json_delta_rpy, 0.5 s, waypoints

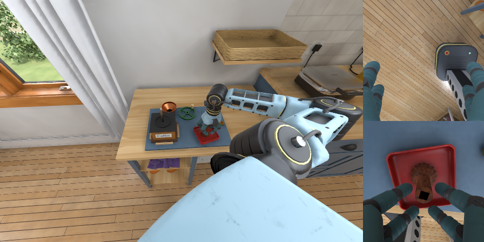R 275 -425 856, 0 0 -100, -55 -83 0, 29, tips 18 -22 131, 19 23 131, -19 14 131, -19 -14 131. L 328 373 1045, 0 0 -100, 0 -100 0, 112, tips 19 66 131, 19 -66 131, -19 -66 131, -19 66 131. Base. Head -46 50. Camera 105 -56 1378, 45 -46 -76, -72 -70 0

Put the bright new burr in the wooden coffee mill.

{"right": {"position": {"x": 5.5, "y": -9.1, "z": 44.2}, "rotation": {"roll": 0.2, "pitch": -0.2, "yaw": -1.3}, "grip": 0.37, "thumb": {"thumb_x": 0.0, "thumb_y": -7.2, "thumb_z": 0.0}, "index": {"index_x": 0.0, "index_y": 6.7, "index_z": 0.0}, "middle": {"middle_x": 0.0, "middle_y": 14.2, "middle_z": -0.2}, "ring": {"ring_x": 0.0, "ring_y": -14.4, "ring_z": -0.3}}, "left": {"position": {"x": 0.2, "y": -0.1, "z": 0.0}}, "base": {"forward": -0.1, "left": 0.0, "turn_left": 0.0}}
